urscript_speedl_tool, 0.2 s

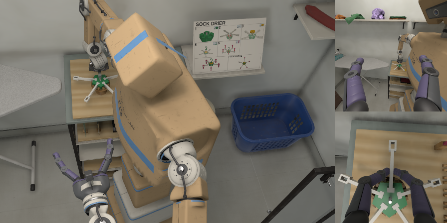R -220 1455 1254, -9 87 49, 98 0 19, 3, tips 0 -9 146, 0 11 146. L -146 896 479, -31 7 95, 95 -6 31, 126, tips 0 75 146, 0 -74 147. Base. Camera 1567, 8 82 57, 100 -9 0

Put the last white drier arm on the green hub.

speedl(in_tool([-0.013, -0.004, 0.016, 0.01, 0.04, 0.01]), a=5) # right
rq_move(255) # right
set_thumb([0.000, 0.000, 0.000]) # right
set_index([0.000, 0.000, 0.000]) # right
speedl(in_tool([0.000, 0.001, -0.002, 0.00, 0.00, 0.00]), a=5) # left
rq_move(0) # left
set_thumb([0.000, 0.000, 0.000]) # left
set_index([0.000, 0.000, 0.000]) # left
set_base([0.000, 0.000, 0.00])
